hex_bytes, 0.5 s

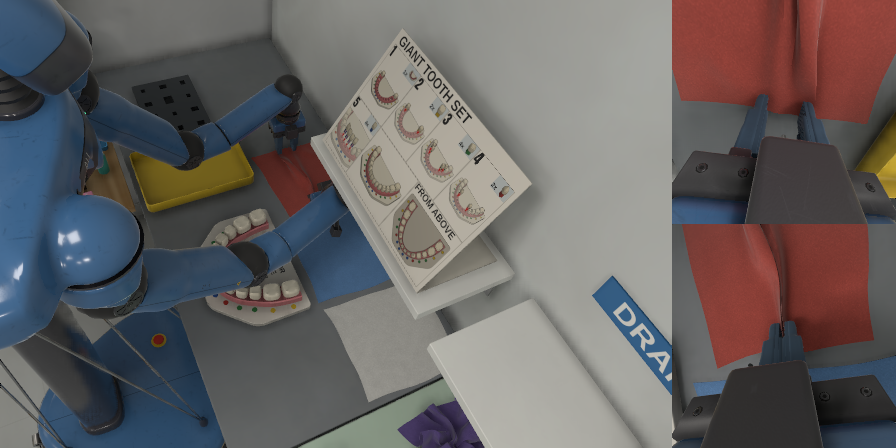R 80 1233 952, -23 82 53, 92 0 40, 4. L -19 1230 1144, 0 100 0, -92 0 -40, 35. Base. Camera 1252, 9 81 58, 99 -10 0

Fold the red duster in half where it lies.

800800800800800800EFE83A8257F58008008005FF800800800
